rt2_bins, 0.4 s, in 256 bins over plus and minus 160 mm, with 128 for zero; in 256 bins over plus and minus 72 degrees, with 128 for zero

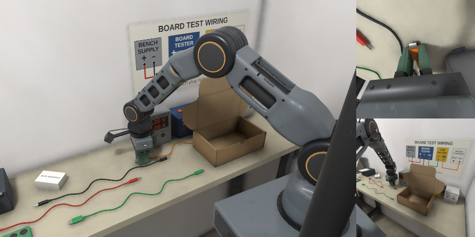R 509 268 18, 1 0 -100, 100 -9 1, 15. Base. Camera -222 485 623, 77 -37 -51, -43 -90 0

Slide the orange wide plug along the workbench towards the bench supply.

0 128 111 125 128 129 124 255 128 128 128
